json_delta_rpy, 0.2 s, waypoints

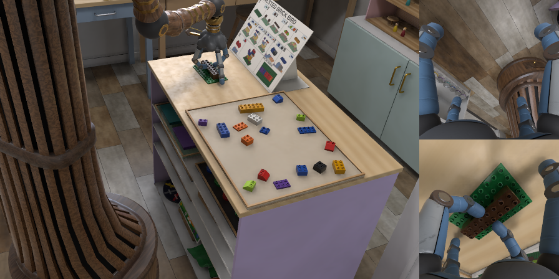R 714 -180 807, 1 2 -100, 80 -60 -1, 27, tips 0 -24 160, 115 0 177, 0 22 160, -116 0 177. L 430 493 639, 0 0 -100, 85 -53 0, 195, tips 0 110 179, 110 0 179, 0 -110 179, -110 0 179. Base. Camera -848 -930 1787, 71 33 -62, 46 -89 5

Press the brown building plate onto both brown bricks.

{"right": {"position": {"x": -0.3, "y": -0.4, "z": 1.2}, "rotation": {"roll": -0.1, "pitch": -0.1, "yaw": 0.0}, "grip": 0.17, "thumb": {"thumb_x": 0.0, "thumb_y": -3.6, "thumb_z": 0.5}, "index": {"index_x": 5.0, "index_y": 0.0, "index_z": -2.5}, "middle": {"middle_x": 0.0, "middle_y": 4.6, "middle_z": 0.5}, "ring": {"ring_x": -5.0, "ring_y": 0.0, "ring_z": -2.5}}, "left": {"position": {"x": -0.6, "y": 0.1, "z": 0.6}, "rotation": {"roll": 0.1, "pitch": -0.1, "yaw": 0.0}}, "base": {"forward": -0.1, "left": 0.0, "turn_left": 0.0}}
